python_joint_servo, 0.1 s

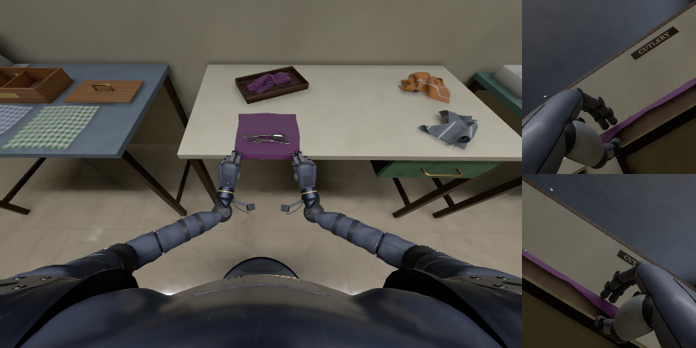R joints 16 34 -63 86 -102 -57 136, 554 -137 830, 93 17 -31, 31 6 95, 26, tips 15 27 125, 24 67 126, 6 69 125, -10 40 66, -22 39 59. L joints 17 28 -64 85 -101 -58 131, 557 91 833, 94 -16 -31, -31 5 -95, 20, tips 16 -32 123, 23 -66 125, 6 -67 125, -10 -40 65, -21 -39 59. Torso joints 703. Base. Head 0 57. Camera 120 0 1400, 54 0 -84, 0 -100 0
right.servo_j([0.279, 0.600, -1.098, 1.509, -1.783, -0.999, 2.381])
right.gripper.move(0.026)
right.move_thumb(0.015, 0.027, 0.125)
right.move_index(0.024, 0.067, 0.126)
right.move_middle(0.006, 0.069, 0.125)
right.move_ring(-0.010, 0.040, 0.066)
right.move_little(-0.022, 0.039, 0.059)
left.servo_j([0.291, 0.482, -1.108, 1.480, -1.759, -1.011, 2.279])
left.gripper.move(0.020)
left.move_thumb(0.016, -0.032, 0.123)
left.move_index(0.023, -0.066, 0.125)
left.move_middle(0.006, -0.067, 0.125)
left.move_ring(-0.010, -0.040, 0.065)
left.move_little(-0.021, -0.039, 0.059)
torso.move(0.703)
base.move(0.000, 0.000, 0.000)
head.move(0.000, 1.001)

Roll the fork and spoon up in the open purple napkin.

right.servo_j([0.281, 0.602, -1.095, 1.517, -1.778, -0.994, 2.376])
right.gripper.move(0.019)
right.move_thumb(0.015, 0.032, 0.123)
right.move_index(0.024, 0.065, 0.125)
right.move_middle(0.006, 0.067, 0.124)
right.move_little(-0.021, 0.039, 0.060)
left.servo_j([0.291, 0.484, -1.106, 1.488, -1.755, -1.008, 2.273])
left.gripper.move(0.018)
left.move_thumb(0.015, -0.031, 0.124)
left.move_index(0.023, -0.062, 0.125)
left.move_middle(0.006, -0.063, 0.125)
left.move_ring(-0.010, -0.040, 0.066)
left.move_little(-0.020, -0.039, 0.060)
